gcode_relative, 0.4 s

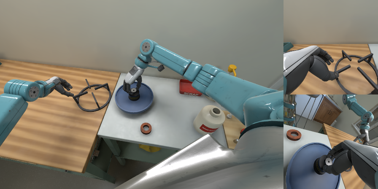R 505 -198 95, 0 0 -100, -11 99 0, 23, tips 15 24 124, 24 63 125, 7 63 126. L 634 87 113, 2 -42 -91, -100 -4 0, 37, tips 15 -21 124, 21 -72 125, 4 -73 125. Base. Head -28 52. Camera 106 -35 607, 54 -29 -79, -47 -88 0

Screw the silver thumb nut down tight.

T1 G91 G1 X0.7 Y-0.1 Z-0.6 A0.2 B0.1 C-0.3 S3.5
T1 M100 (thumb) 2.9 31.2 -11.6
T1 M100 (index) -2.1 -12.7 -5.1
T1 M100 (middle) -1.1 -12.6 -6.6
T2 G91 G1 X0.0 Y0.0 Z0.0 A0.0 B0.0 C0.0 S36.2
